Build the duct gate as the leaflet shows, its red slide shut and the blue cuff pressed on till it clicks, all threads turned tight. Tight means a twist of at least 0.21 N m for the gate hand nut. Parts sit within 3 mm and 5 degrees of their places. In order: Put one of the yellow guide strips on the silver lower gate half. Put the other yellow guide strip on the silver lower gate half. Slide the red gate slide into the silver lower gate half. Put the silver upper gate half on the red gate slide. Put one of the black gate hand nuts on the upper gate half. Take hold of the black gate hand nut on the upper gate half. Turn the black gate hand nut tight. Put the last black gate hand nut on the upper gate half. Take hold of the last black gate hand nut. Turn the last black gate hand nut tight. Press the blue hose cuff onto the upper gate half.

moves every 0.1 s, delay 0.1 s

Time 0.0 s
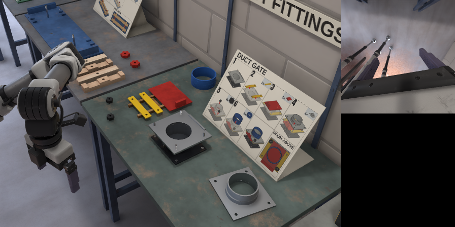C541 R432685403500600500580500440110e423655487

hold
B504499495
B514495484
B528489468
B542482452
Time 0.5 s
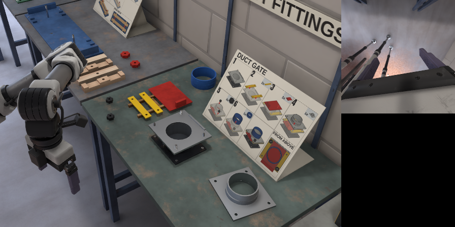C541 R433684401500600500579500438110e426655487

B552478440
B558475433
B559475432
B556476435
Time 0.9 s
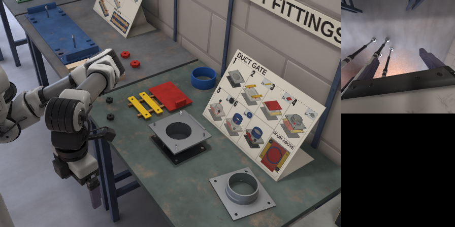C541 R450685392500600500567500426110e453655478

B550479442
B539483454
B526489469
B511495486
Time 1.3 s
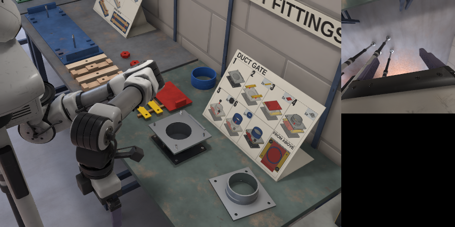C541 R464685381500600500556500417110e481655464

hold
hold
hold
hold
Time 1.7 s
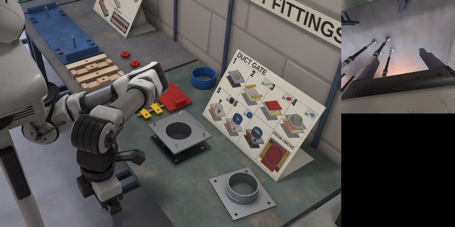C541 R464685379500600500554500416110e485655462

hold
hold
R500497507500498500500
R501496516500496500500
R501500535500492500500
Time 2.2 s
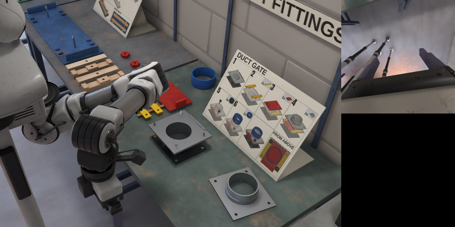C541 R464685380500600500555500417110e485655462

R501506551500488500460
R502512563500484500460
R503515567500483500460
R506517567501482501500
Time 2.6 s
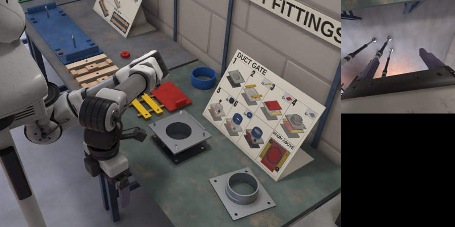C541 R465686398500600500567499426110e484656481

R511518566501482501500
R520519563501482501460e468512570
R527520561500482500464e460510568
R528519562501483500500e451504564
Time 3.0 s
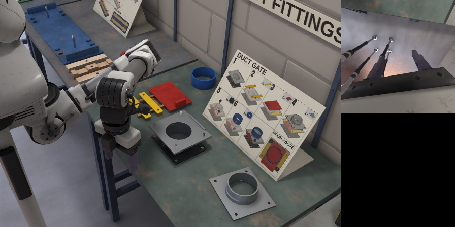C541 R469693424500600500583500444066e476663509

R525518564501484500500e449508557
R519517565501485500500e441503553
R513516566500486500500e439507547
R506516567500486500500e432503541
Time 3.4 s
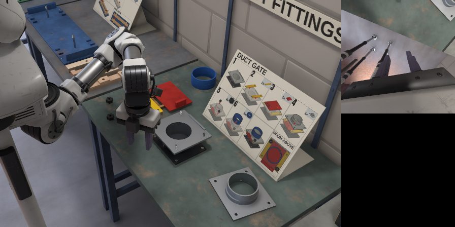C541 R479701449500600500593500464044e456666533

R501516568500486500500e433510535
R495517568501486500500e428505528
R489517566501486500500e427508522
R483518564501485500500e424507516
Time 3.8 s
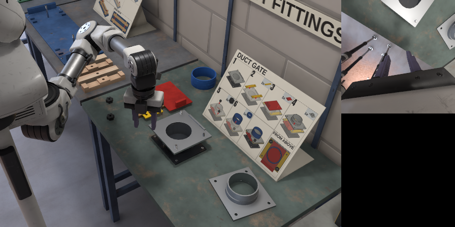C541 R480707476500600499599500483044e429669548

R478519563500484500500e423506508
R476521562501483500500e426509503
R476523560501482500500e435517499
R485523562501482500500e450522498
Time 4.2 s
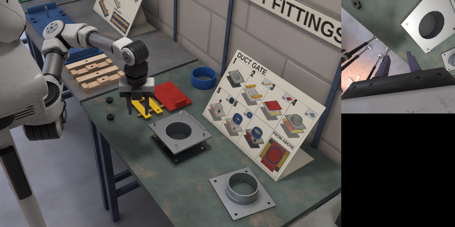C541 R471715502500600499600500505044e398672552

R495522565500483500500e464519497
R502522566500484500500
R503523566501484500500
R503524566501483500500
